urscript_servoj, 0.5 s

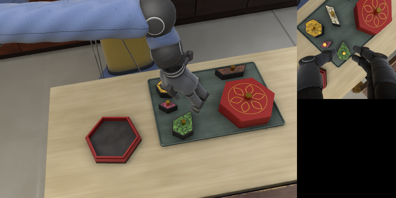R joints 99 18 -88 93 -81 16 125, 759 107 953, -7 25 -97, 74 66 12, 46, tips 0 -42 177, 15 27 178, -15 27 178. Torso joints 575. Camera 1248 -73 1693, -58 7 -81, 22 97 -7
servoj([1.7248, 0.3179, -1.5346, 1.6254, -1.4125, 0.2712, 2.1805])
rq_move(178)
set_thumb([0.000, -0.042, 0.177])
set_index([0.015, 0.027, 0.178])
set_middle([-0.015, 0.027, 0.178])
set_torso([0.575])

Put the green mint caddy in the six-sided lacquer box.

servoj([1.8704, 0.1633, -1.8534, 1.6027, -1.3222, 0.2914, 2.1490])
rq_move(219)
set_thumb([0.000, -0.027, 0.176])
set_index([0.015, 0.018, 0.177])
set_middle([-0.015, 0.018, 0.177])
